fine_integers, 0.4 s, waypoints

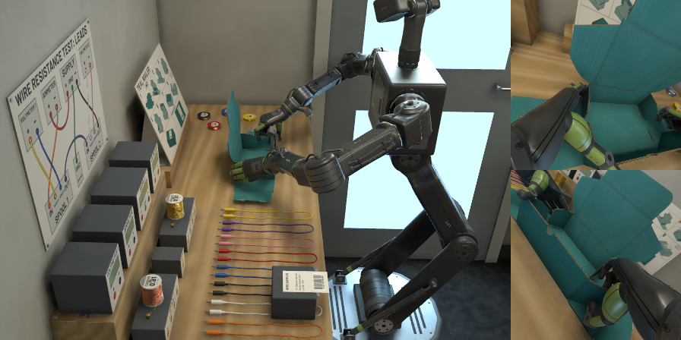R 455 -236 26, 27 12 -96, 87 39 29, 29, tips 16 16 107, 16 77 107, 6 43 76, -10 40 66, -22 39 60. L 489 -25 46, -8 -82 -56, -97 -5 22, 96, tips 23 36 107, 21 -127 109, 4 -128 110, -12 -122 112, -29 -118 91. Base. Camera 449 1630 1051, 2 -85 -53, -100 -2 0
45500,-23601,2630,16018,24841,3723,2919,1600,1615,10709,1616,7748,10740,648,4319,7599,-974,4032,6608,-2158,3904,5998,48894,-2488,4573,17175,-14546,6761,9600,2323,3605,10742,2119,-12734,10907,421,-12786,11011,-1239,-12222,11206,-2891,-11821,9118,0,0,0

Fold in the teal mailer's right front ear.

46977,-21545,2813,12527,27101,4120,2868,1568,1655,10697,1594,7747,10690,648,4319,7399,-980,4068,6576,-2120,3977,5952,48809,-2465,3838,17173,-14745,6936,9600,1491,2954,11206,2133,-12409,11210,428,-12497,11207,-1250,-12276,11143,-2891,-11809,9131,10,-4,-1
